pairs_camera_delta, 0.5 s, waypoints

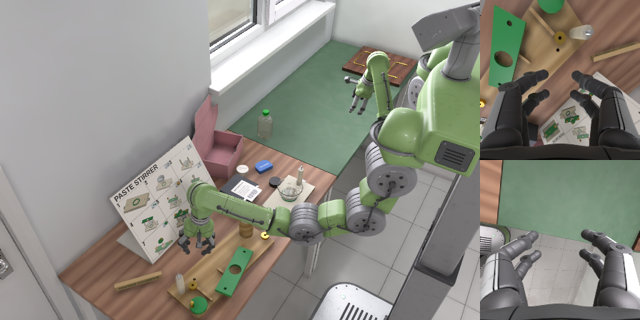R 499 -241 1782, -7 48 88, 28 -83 48, 66, tips 19 -41 147, 18 41 147, -18 41 147, -18 -41 146. L -145 284 1367, -15 72 68, -99 -8 -14, 35, tips 18 25 146, 18 -26 147, -18 -25 146, -18 26 147. Base. Camera 1275, 0 -75 -67

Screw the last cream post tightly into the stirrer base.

R: position x=+0 y=+0 z=-1 rotation rx=+0.0 ry=+0.1 rz=+0.0 grip=-1 thumb thumb_x=+0 thumb_y=+0 thumb_z=+0 index index_x=+0 index_y=+0 index_z=+0 middle middle_x=+0 middle_y=+0 middle_z=+0 ring ring_x=+0 ring_y=+0 ring_z=+0 | L: position x=-59 y=+51 z=-37 rotation rx=+1.0 ry=-16.0 rz=-25.9 grip=-1 thumb thumb_x=+1 thumb_y=+0 thumb_z=+0 index index_x=+0 index_y=+0 index_z=+0 middle middle_x=+0 middle_y=+0 middle_z=+0 ring ring_x=+0 ring_y=+0 ring_z=+0 | base forward=+0 left=+0 turn_left=+0.0
